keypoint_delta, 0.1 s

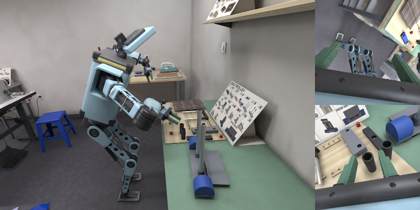R 97 521 913, 81 46 -35, -40 1 -91, 44. L -102 446 1650, 21 81 -54, 31 -58 -75, 110. Base. Camera 1403, -3 40 91, 100 7 0

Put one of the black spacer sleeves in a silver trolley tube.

R503507499 L500500500 B500500500
